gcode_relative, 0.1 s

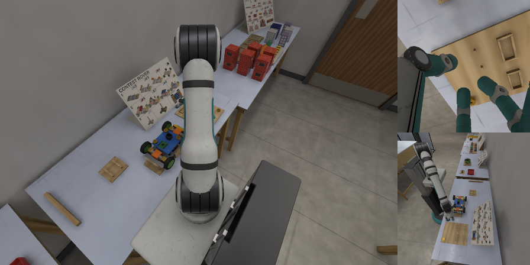R 371 -449 1010, 0 0 -100, 23 -97 0, 35, tips 0 -25 146, 113 -36 129, 15 21 147, -15 20 147, -112 -36 129. Base. Camera -18 123 1735, 32 -49 -81, -83 -55 0

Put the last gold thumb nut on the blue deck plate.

G91 G1 X-7.2 Y-23.6 Z-0.1 A-0.2 B0.1 C7.2 S34.6
